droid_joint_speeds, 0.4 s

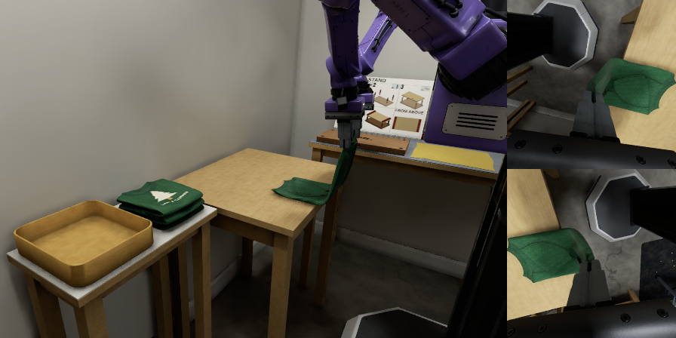R joints 139 26 44 132 -39 -52 -5, 319 -74 929, -12 13 -98, -99 0 12, 4. L joints 133 27 50 131 -43 -56 2, 317 54 929, -12 -14 -98, 99 0 -12, 4. Torso joints 735. Base. Camera 127 920 1149, 46 -82 -34, -87 -50 4

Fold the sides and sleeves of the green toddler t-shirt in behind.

[-0.06, -0.02, 0.00, -0.20, 0.06, -0.10, -0.11, 1.00, -0.08, -0.02, 0.03, -0.20, 0.02, -0.11, -0.08, 1.00, -0.001, 0.000, 0.000, 0.000]
